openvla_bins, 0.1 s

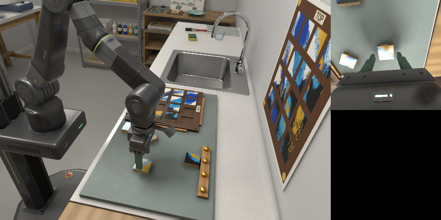R -74 157 771, -5 81 58, -25 56 -79, 63. Base. Camera 642, 5 -81 -58

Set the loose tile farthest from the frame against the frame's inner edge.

128 133 132 128 128 128 145 128 128 128
